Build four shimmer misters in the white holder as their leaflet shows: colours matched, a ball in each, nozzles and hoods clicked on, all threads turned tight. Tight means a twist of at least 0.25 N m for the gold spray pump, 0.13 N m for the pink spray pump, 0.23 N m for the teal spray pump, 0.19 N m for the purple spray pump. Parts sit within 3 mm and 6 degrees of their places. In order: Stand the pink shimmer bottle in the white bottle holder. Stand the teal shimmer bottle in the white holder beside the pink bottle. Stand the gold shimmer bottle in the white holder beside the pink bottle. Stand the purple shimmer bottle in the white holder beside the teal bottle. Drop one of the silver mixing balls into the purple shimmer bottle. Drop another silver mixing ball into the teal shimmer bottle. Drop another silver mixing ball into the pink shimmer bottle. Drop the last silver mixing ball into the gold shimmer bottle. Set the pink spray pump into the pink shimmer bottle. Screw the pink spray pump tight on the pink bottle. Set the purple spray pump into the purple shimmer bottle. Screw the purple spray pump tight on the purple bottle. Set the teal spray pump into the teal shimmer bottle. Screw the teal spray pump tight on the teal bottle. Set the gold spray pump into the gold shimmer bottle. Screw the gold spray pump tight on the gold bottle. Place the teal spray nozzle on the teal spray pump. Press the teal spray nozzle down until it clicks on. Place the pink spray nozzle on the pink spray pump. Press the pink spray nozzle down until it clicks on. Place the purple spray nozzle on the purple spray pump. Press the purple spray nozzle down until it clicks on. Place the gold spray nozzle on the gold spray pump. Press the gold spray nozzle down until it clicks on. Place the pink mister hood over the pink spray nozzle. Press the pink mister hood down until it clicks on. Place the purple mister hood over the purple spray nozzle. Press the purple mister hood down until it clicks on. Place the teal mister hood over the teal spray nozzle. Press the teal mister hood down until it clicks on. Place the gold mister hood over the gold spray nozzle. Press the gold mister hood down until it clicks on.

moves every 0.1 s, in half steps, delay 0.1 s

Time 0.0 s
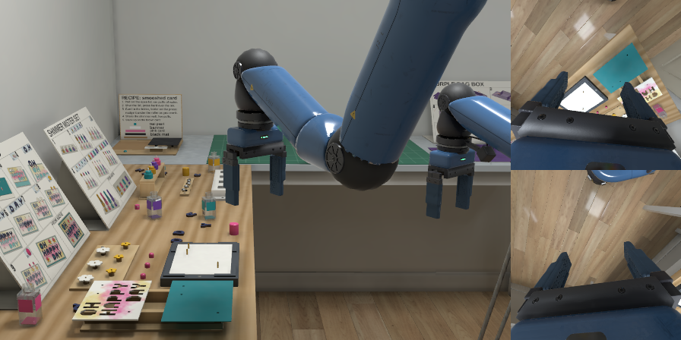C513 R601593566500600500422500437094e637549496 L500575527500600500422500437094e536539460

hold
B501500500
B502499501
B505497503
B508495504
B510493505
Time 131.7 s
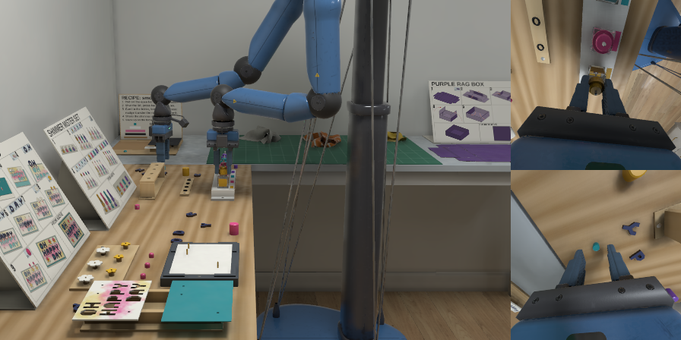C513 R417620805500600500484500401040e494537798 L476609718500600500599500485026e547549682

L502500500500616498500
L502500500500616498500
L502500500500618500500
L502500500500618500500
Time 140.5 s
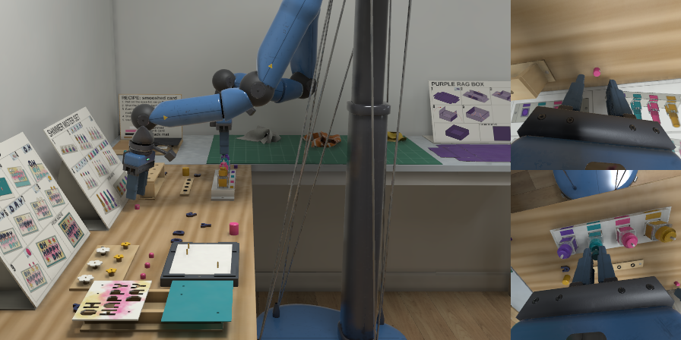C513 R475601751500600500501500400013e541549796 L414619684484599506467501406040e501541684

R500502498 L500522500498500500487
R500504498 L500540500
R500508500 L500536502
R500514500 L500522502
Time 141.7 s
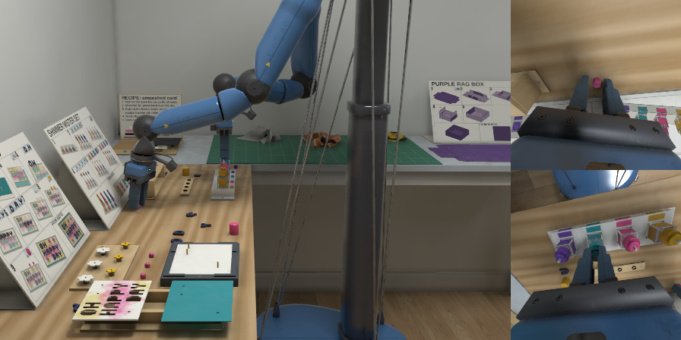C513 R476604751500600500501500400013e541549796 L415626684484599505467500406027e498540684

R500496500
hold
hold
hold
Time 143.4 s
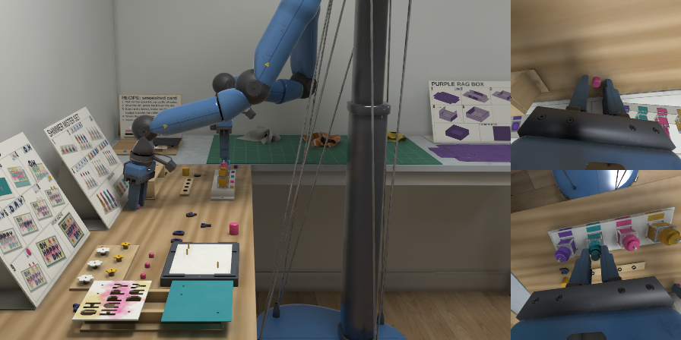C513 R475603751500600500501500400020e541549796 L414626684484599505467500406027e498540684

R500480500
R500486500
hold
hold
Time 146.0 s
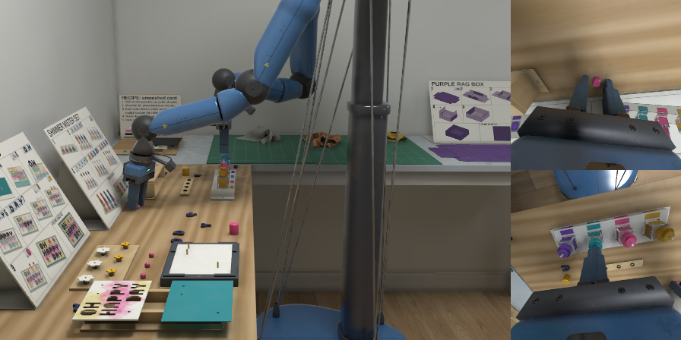C513 R475600751500600500501500400000e541549795 L414626684484599505467500406027e498540684

hold
R498500500500500500527 L500500500500500500479
hold
L500500500
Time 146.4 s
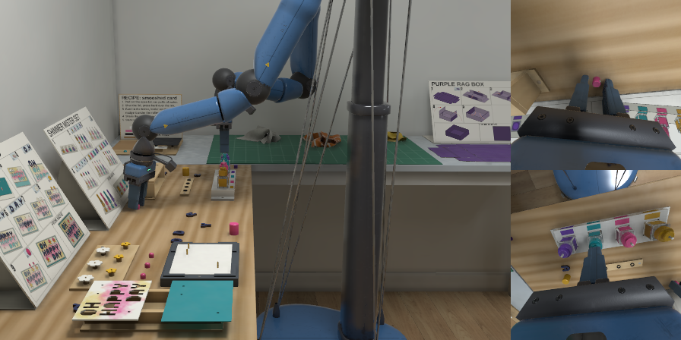C513 R475600751500600500501500400000e541549795 L414626684484599505467500406027e499540684

hold
hold
hold
R500498502 L500498500
R502490516 L507484505
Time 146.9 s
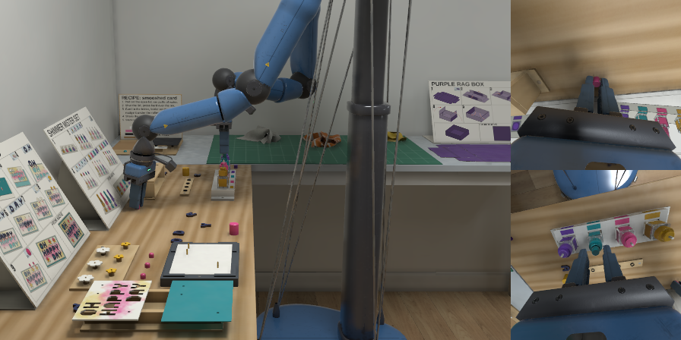C513 R475600751500600500501500400027e541549795 L414626684484599505467500406013e499540684

R504482534 L518466514500498500500
R509490563 L540454534500494500500
R514504591 L558450550500490500500
R515514601 L571454559500488500500
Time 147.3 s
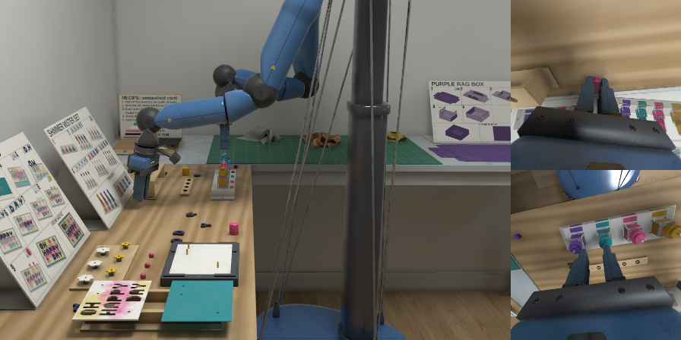C513 R476598759500600500501500400027e545549798 L418620687483598505469500405013e506543686

R513522603 L575460562500486500500
R511528601 L575466564502486500500
R509532600 L573468564502488498500
R509536598 L573470564500488498500
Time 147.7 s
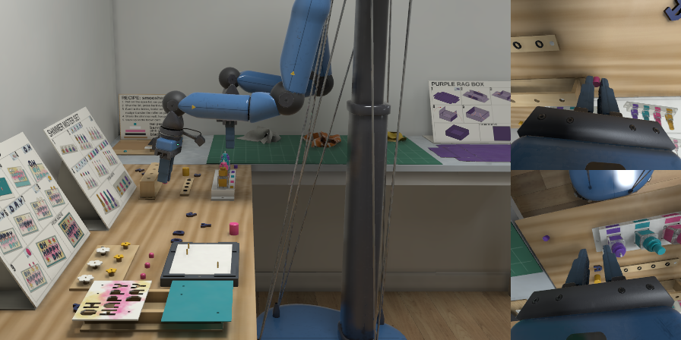C513 R479602781500600499501499400027e557547798 L435610701482598503479500402013e524548688

R511540597 L575472564500486500500
R510546593 L577472564502486500500
R512550587 L578474566502488498500
R507548564 L576476566500488498500
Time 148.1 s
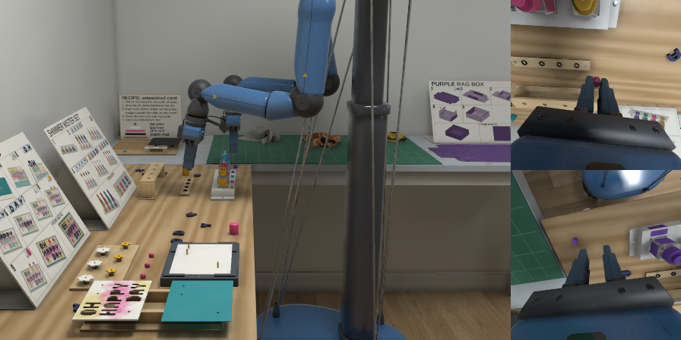C513 R482612804500600499501499400027e560547789 L454603717482598502490500401013e539549686

R504542538 L576480566500488500500
R500524518 L571486561502488500500
L564490553502490498500
R500500500 L544502537500494498500
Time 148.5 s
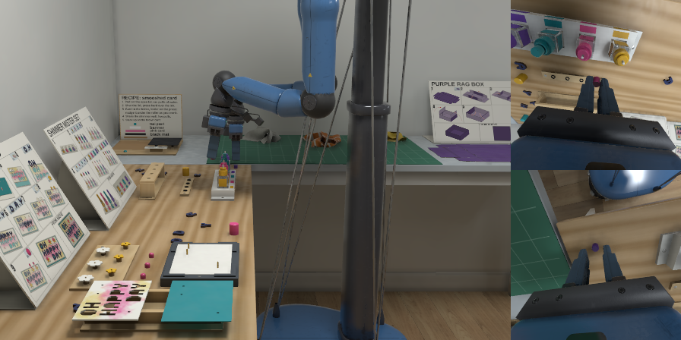C513 R483620812500600500501500400027e558547787 L470599730482598500499500400013e544549682

L522512522
L507512509502498500500
hold
hold
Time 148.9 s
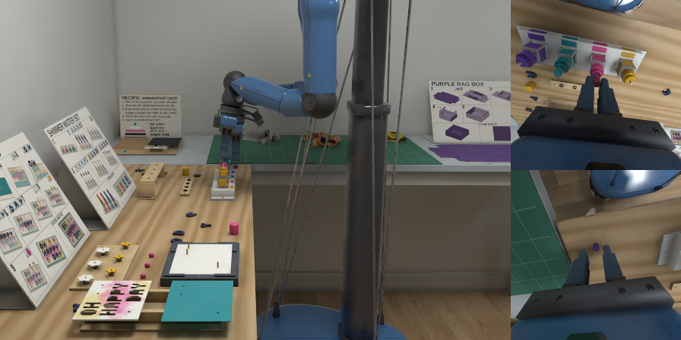C513 R483620812500600500501500400027e558547787 L475600734482598500501500400013e544549681

hold
R500520500 L500502500
R500538500 L500504500
R500536500 L500510500
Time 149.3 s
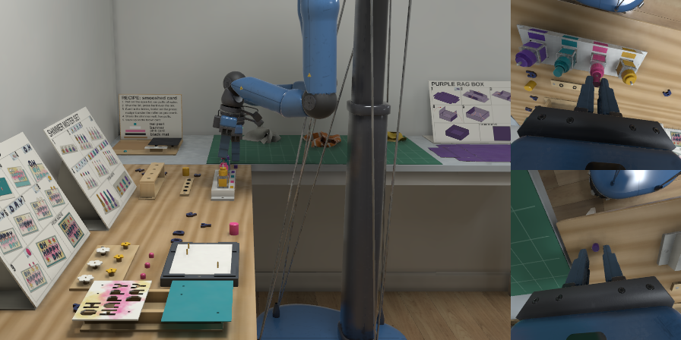C513 R483621812500600500501500400027e558547788 L474600734482598500501500400013e544549681

R500524500 L500512500
L500508500
hold
hold
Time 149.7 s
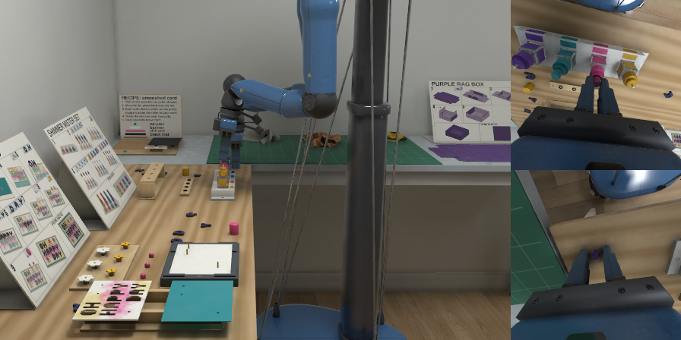C513 R483627812500600500501500400027e556547788 L474602734482598500501500400013e544549681

hold
R500500500 L500500500500502500510
L500500500500500500507
hold
hold
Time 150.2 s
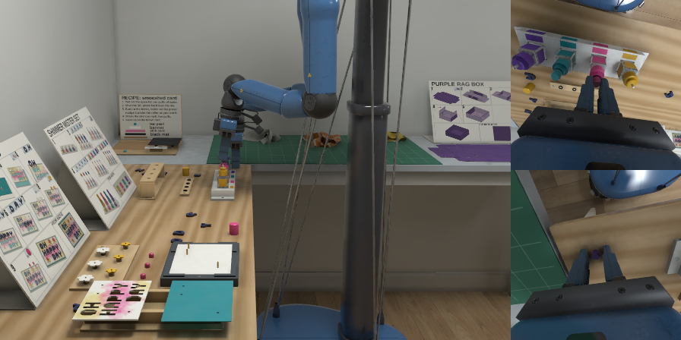C513 R483627812500600500501500400027e556547788 L474602734482598500501500400020e544549681

hold
hold
L500492500
L500480500500502498500
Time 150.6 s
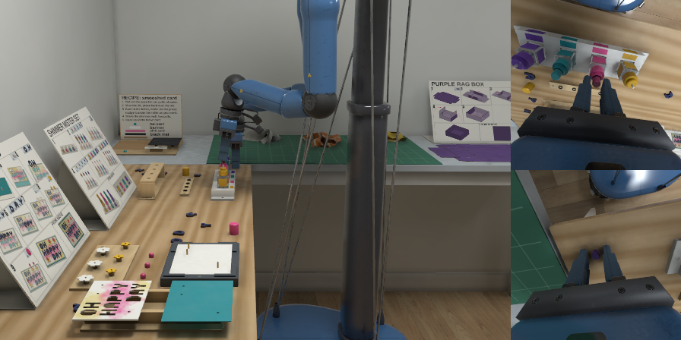C513 R483627812500600500501500400027e556547788 L474602734482598500501500400020e544549681

L502476500499502492500
L504480500500500486500
L504490500500500482500
L504508500500500478500
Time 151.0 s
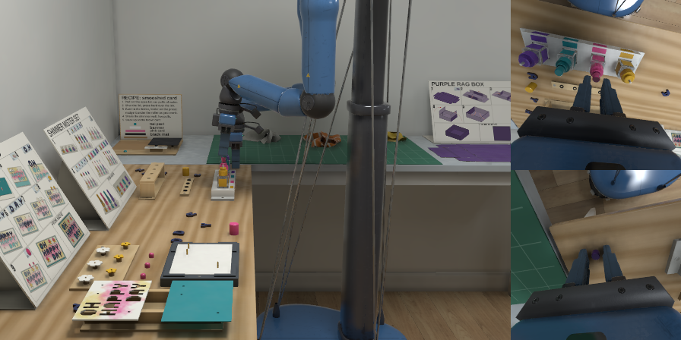C513 R483627812500600500501500400027e556547788 L475598734490599500501500400020e541549684

L502514502500498482500
hold
hold
hold
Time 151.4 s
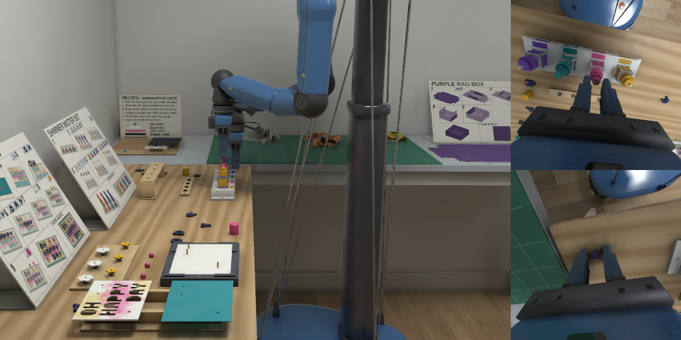C513 R483627812500600500501500400027e556547788 L475600734500600500501500400020e539549686

L502500500500502500480
hold
hold
hold
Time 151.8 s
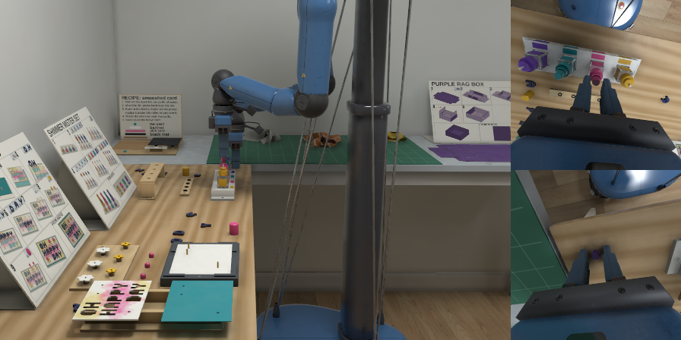C513 R483627812500600500501500400027e556547788 L476600734500600500500500400020e539549686

hold
hold
hold
hold
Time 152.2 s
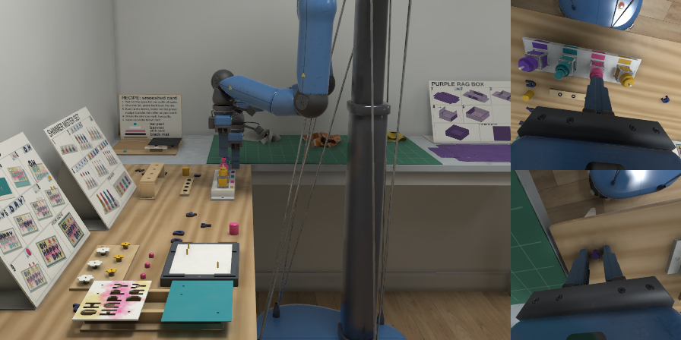C513 R483627812500600500501500400027e556547788 L476600734500600500501500400000e539549686

L500502498
L500510498
L502516500
L502516500
L502524500
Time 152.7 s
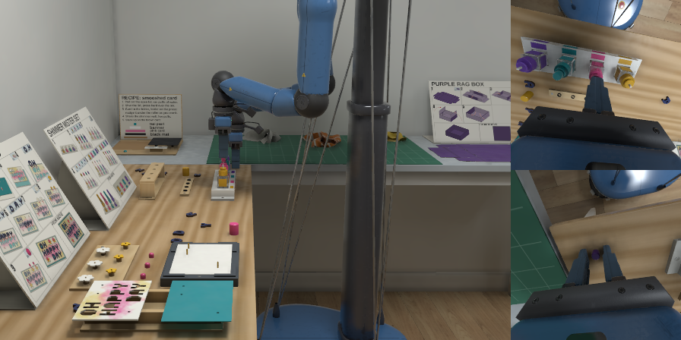C513 R483627812500600500501500400027e556547788 L475601734499600500501500400000e539549686

L502528500
L502528500
L502528500
L502518500
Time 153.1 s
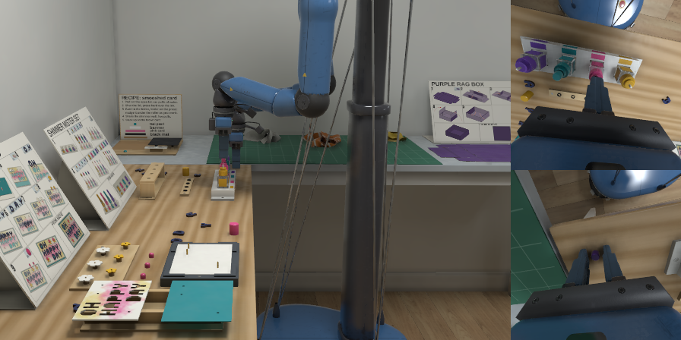C513 R483627812500600500501500400027e556547788 L475601734499600500501500400000e539549686

L502500500
L502492500
L500492500
hold
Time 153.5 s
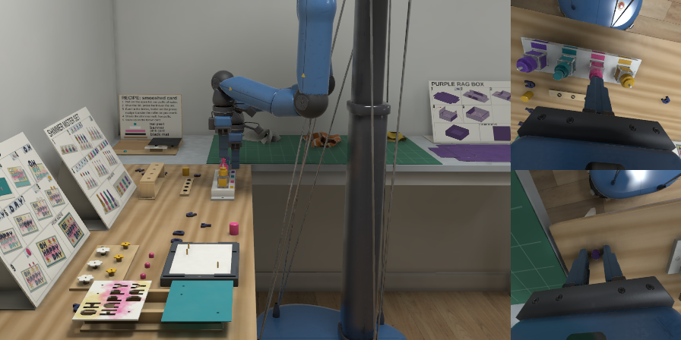C513 R483627812500600500501500400027e556547788 L475600734500600500500500400000e539549686

hold
R502500500
R500500500500500500479 L500500500500500500538
hold
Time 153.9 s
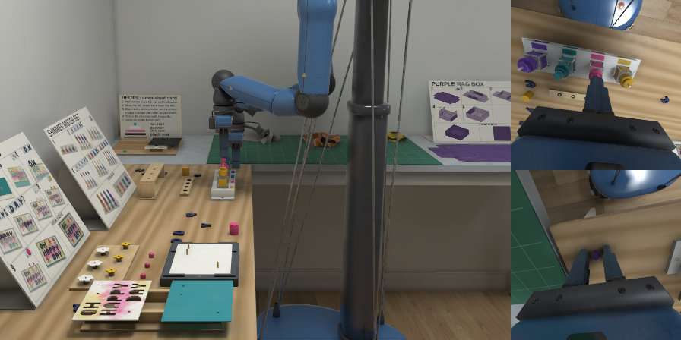C513 R483627812500600500501500400027e556547788 L476600734500600500501500400000e539549686

hold
hold
hold
hold
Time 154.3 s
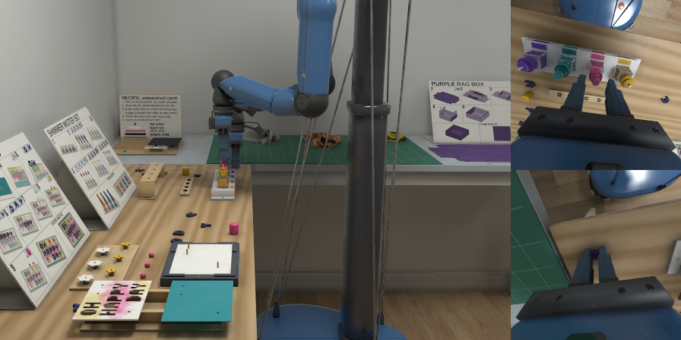C513 R483627812500600500501500400013e556547788 L476600734500600500501500400038e539549686

hold
hold
R500490496 L497492494
R499470490 L492478483500498500500
R497450474 L483472456
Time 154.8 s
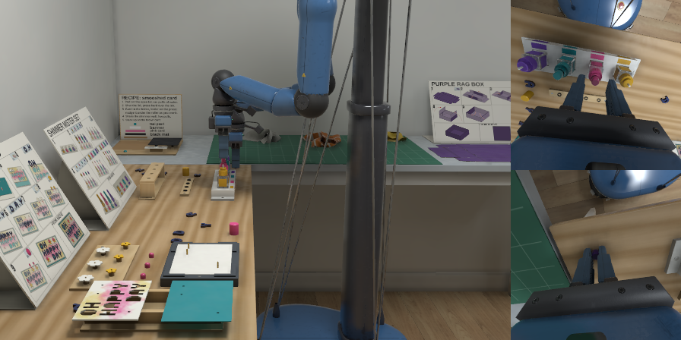C513 R483625811500600500501500400013e557547788 L475599733500600500501500400038e539549686

R493440451 L472474425500496500500
R489438433 L464480405500494500500
R488440425 L461486400500494500500
R488446423 L464492413500494500500
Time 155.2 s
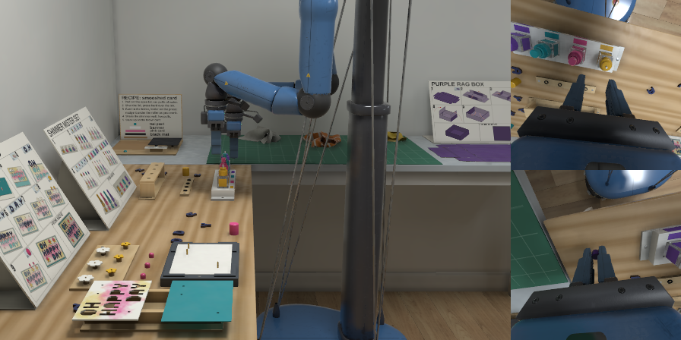C513 R481612800500600501501501400013e560547793 L468593716500600501504501400038e541549685

R485450421 L473496437
R485454417 L484498462
R485460415 L494498485
R487470419 L500498496498500500500
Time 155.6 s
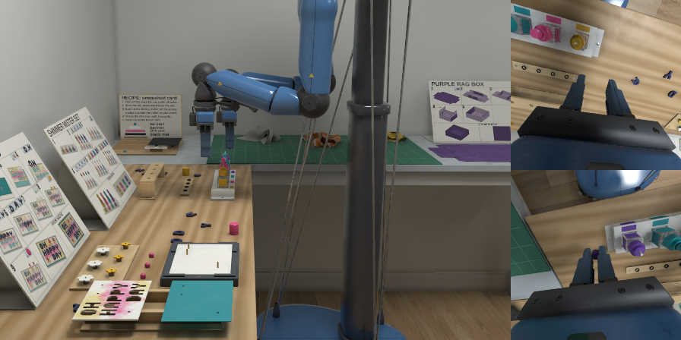C513 R478601782500600501501501400013e555548798 L463593704500600501506501400038e540549686

R488484427 L500500500
R490502447
R495516472
R499518490498500500500
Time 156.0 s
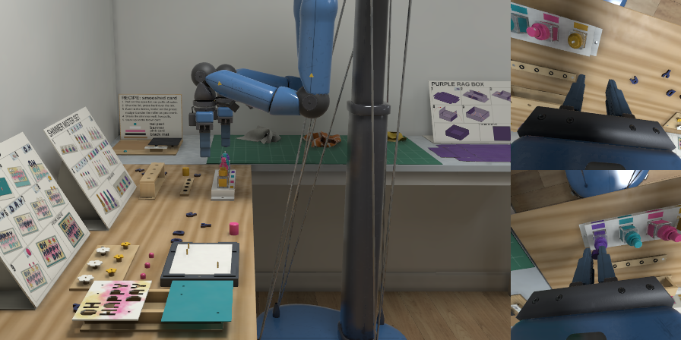C513 R475599768500600501501501400013e549548798 L463593704500600500506500400038e540549686

R500510498
hold
hold
hold
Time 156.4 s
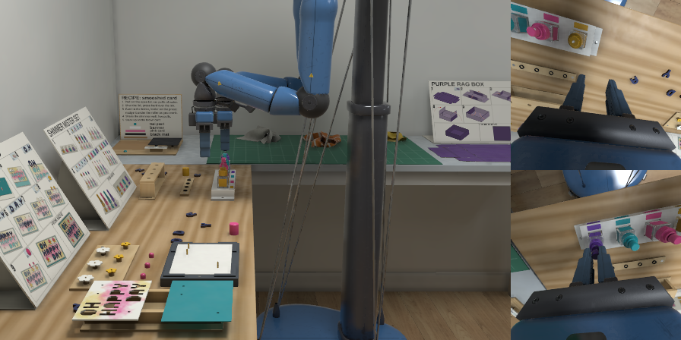C513 R475601767500600500501500400013e549548798 L463593704500600500506500400038e540549686

R500500498
R498504498
R498510500
R500512500
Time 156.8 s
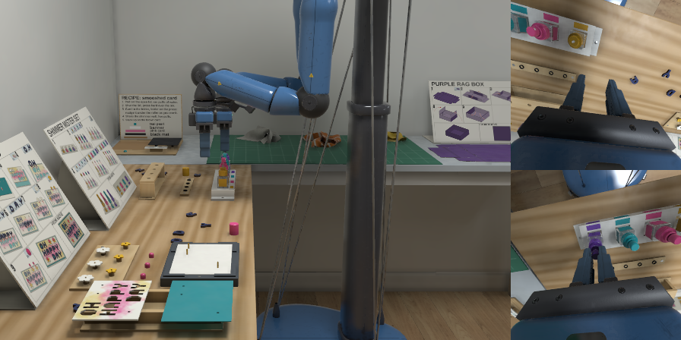C513 R475602767500600500501500400013e549549798 L463593704500600500506500400038e540549686

R502508500
hold
hold
hold
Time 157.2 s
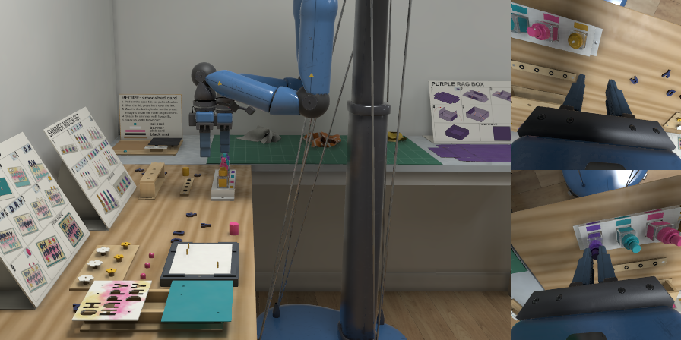C513 R475603767500600500501500400013e549548798 L463593704500600500506500400038e540549686

hold
R500502500500500500510
R500502500500500500507
hold
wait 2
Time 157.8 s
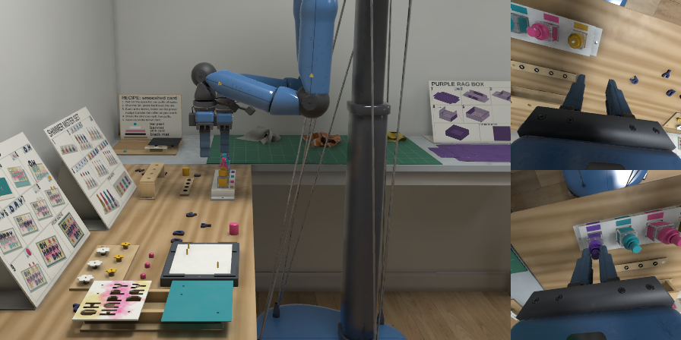C513 R475603767500600500501500400023e549549798 L463593704500600500506500400038e540549686

hold
R500494500
R500484500
R502480500
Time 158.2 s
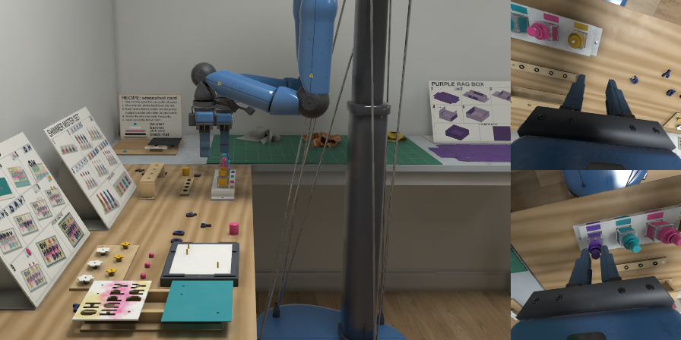C513 R475602767500600500501500400020e549549798 L463593704500600500506500400038e539549686

R502486500
R500492500
hold
hold
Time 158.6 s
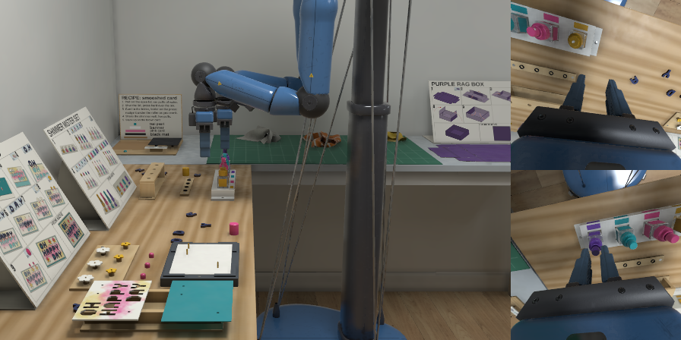C513 R475600767500600500501500400020e549549798 L463593704500600500506500400038e540549686

hold
R502500500500500500480
hold
hold
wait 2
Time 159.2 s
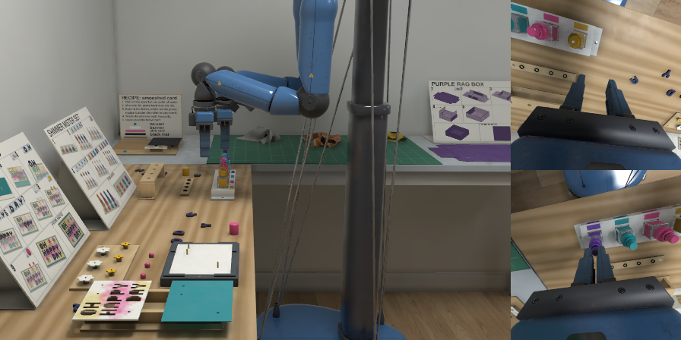C513 R475600767500600500501500400000e549548798 L463593704500600500506500400038e540549686

hold
R500504500
R500510502
R500514502
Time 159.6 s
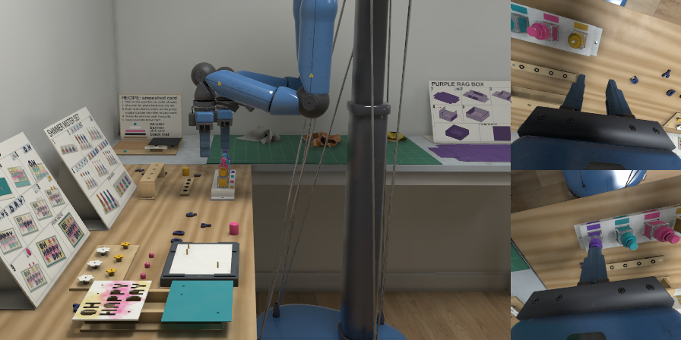C513 R475601767500600500501500400000e549548798 L463593704500600500506500400038e540549686

R500516500
R500522500
R500528502
R500528502
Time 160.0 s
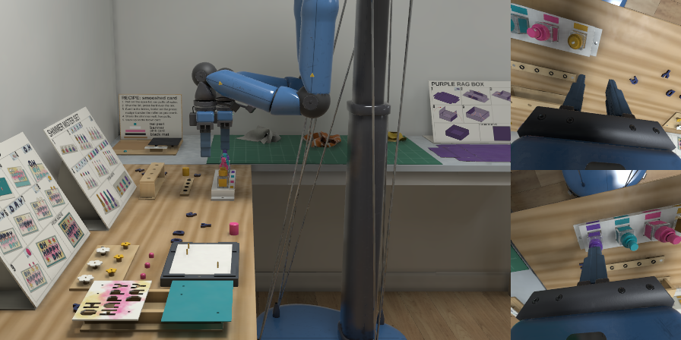C513 R475601767499600500501500400000e549548798 L464592704500600500506500400038e540549686

R500528502
R500518502
R502500502
R500492502
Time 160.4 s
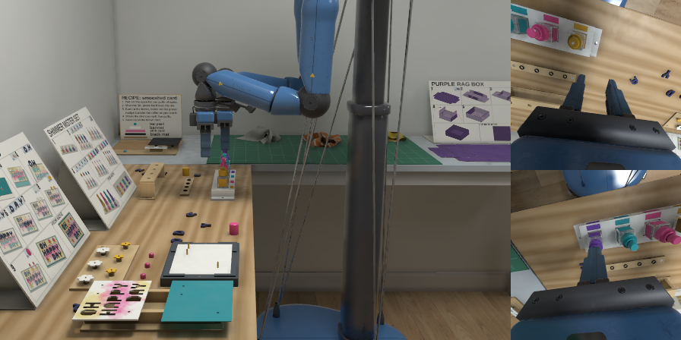C513 R475601767500600500501500400000e549549798 L464593704500600500506500400038e540549686

R498492500
hold
hold
hold
